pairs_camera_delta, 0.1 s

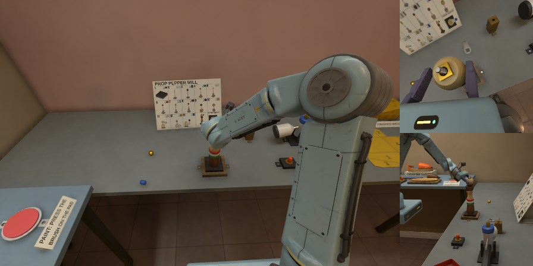R 95 -19 750, 19 -10 98, 97 14 -18, 67. Camera 738, 0 -75 -66

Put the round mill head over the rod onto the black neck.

position x=-1 y=+0 z=-1 grip=+2
